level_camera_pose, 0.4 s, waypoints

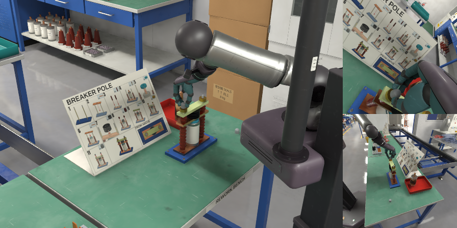R 49 727 1416, 0 100 0, -76 0 65, 12, tips 13 28 125, 25 55 125, 7 56 125, -10 43 56, -22 42 51. Camera 1756, 0 48 88, 100 -1 0
R512682604500600500424500565012t500500500i500500500m500500500r500500500l500500500

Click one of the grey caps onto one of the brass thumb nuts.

R515677606500600500424500565041t501490499i500519499m500516500r500497505l500497504
